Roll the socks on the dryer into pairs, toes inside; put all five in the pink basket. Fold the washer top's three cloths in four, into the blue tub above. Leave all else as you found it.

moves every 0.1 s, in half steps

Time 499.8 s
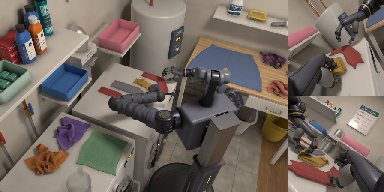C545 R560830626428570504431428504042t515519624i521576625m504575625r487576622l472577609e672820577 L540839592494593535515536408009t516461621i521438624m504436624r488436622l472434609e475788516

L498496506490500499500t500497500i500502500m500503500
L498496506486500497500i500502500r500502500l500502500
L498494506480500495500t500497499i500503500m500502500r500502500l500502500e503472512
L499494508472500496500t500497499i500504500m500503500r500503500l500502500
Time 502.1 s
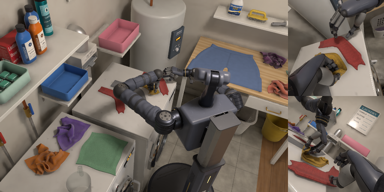C545 R560830626428570504431428503042t515519624i521576625m504575625r487576622l472577609e673820578 L540835595504597477516477404003t516460623i521442625m504442625r488446622l473444609e482773527

L501494508469500494500m501503499l500501500
L501496508470500496500t501492497i500505498
L499498508472500496500r500501500
L499500508472500496500
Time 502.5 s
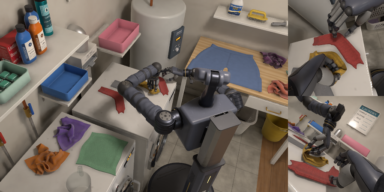C545 R560830627428570504431428504042t515519624i521576625m504575625r487576622l472577609e673820578 L540834596507589455515455412003t516461623i521442625m504443624r488447622l473445609e488773532

L497502508472500496500
L499502510472500496500
L499502510472500496500
L499502510474500496500
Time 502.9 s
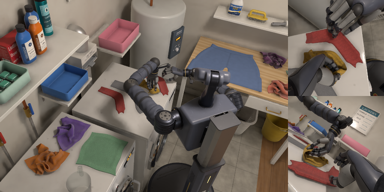C545 R560830627428570504430428504042t515519624i521576625m504575625r487576622l472577609e673820578 L539834598510577437513436424003t516461623i521442625m504443624r488447622l473445609e496774539

L499502510476500496500e544504527
L499504508478500496500e544504525
L499504508478500498500
R500500498 L499506508480502497500
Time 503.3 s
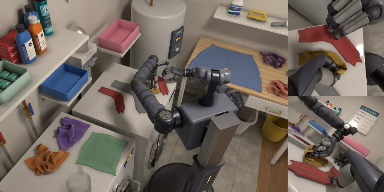C545 R560830626428570504431428504042t515519624i521576625m504575625r487576622l472577609e672819577 L539834599512564424510423437003t516461623i521443625m504443624r488447622l473445609e506776545

L499508508480502497500
L498508506482500499500
L498504506486500499500
L498502504492500499500
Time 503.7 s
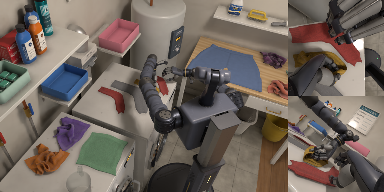C545 R560830626428570504431428504042t515519624i521576625m504575625r487576622l472577609e672819577 L539835601513554417508416447003t516461623i521443625m504443624r488447622l473445609e519778550

L500502500
hold
hold
hold
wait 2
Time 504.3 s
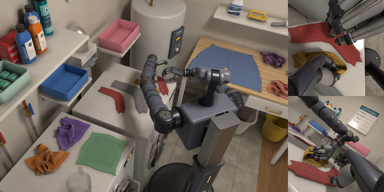C545 R560830626428570504431428504042t515519624i521576625m504575625r487576622l472577609e672819577 L539835601513553416508415447003t516461623i521443625m504443624r488447622l473445609e521779550

L500500500498500500500
L500502502t500492498i500504499
L500504502t500496499i500502500m500501500r500498500l500498500
L500504502498500498500t500501500i500499500m500498500r500495500l500495500
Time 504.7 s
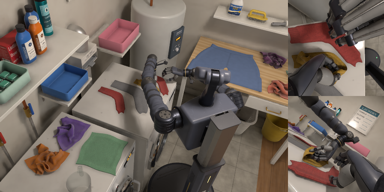C545 R560830626428570504431428504042t515519624i521576625m504575625r487576622l472577609e672819577 L539836601513553416509415448003t516461624i521442625m504443625r488447622l473445609e523779551

L500504502t499505501i500498501m500497501r500493500l500494500
L500504504500500500500t499506501r500494500l500494500
L498502504506500502500m499498501
L498500504512500503500t500502500m499498501
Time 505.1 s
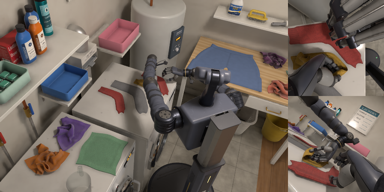C545 R560830626428570504431428504042t515519624i521576625m504575625r487576622l472577609e672819577 L539836602513553416508415447011t515466625i521440626m504441625r488440622l473438609e524780551

L496498504518500503500
L498498502526500504500m500498500
L500498502528500504500m500498500
L500496502528500504500t500502500i500498500m500496500r500498500l500498500e440482474
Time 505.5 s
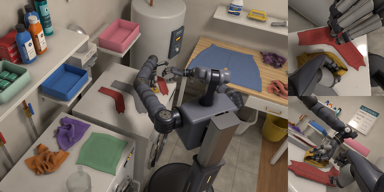C545 R560830626428570504431428504042t515519624i521576625m504575625r487576622l472577609e672819577 L538837603511568427511427433012t515467624i521440626m504439625r488439622l473437609e509777546

L500496502526498504500m500498500
L500498502522498502500
L500498502522500502500m500501500
L500496504522500502500
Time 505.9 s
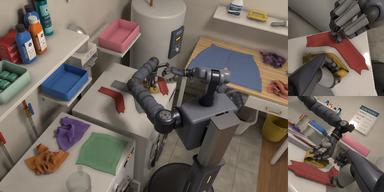C545 R560830626428570504431428504042t515519624i521576625m504575625r487576622l472577609e672819577 L538837604509581442513441420016t515469625i521438626m504437626r488437622l473435609e500775541

L500498502522500502500
L500498500524500504500t500502500i500498500m500499500r500498500l500498500
L498498500526500504500
L498498500528500504500t500501500e468488478
